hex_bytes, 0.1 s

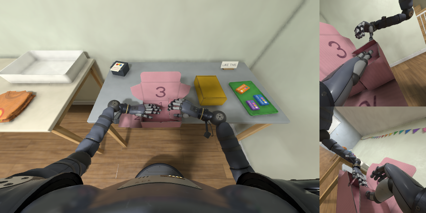R 71 500 314, -69 67 28, -62 -74 25, 42, tips 14 18 124, 21 75 125, 4 75 125, -13 76 122, -28 77 109. L -78 625 341, 49 87 -8, -87 49 -11, 29, tips 56 -104 74, 27 -143 97, 4 -154 102, -17 -145 97, -40 -123 85. Base. Head 0 55. Camera 1392, 0 82 58, 100 0 0

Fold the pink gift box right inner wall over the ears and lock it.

7997B873A7EF83A7D48F08027F47FE8008008008008008008008008007FF80E800800800800800800800B177EA7F8801800800800800800800800800800800800800800800800800800
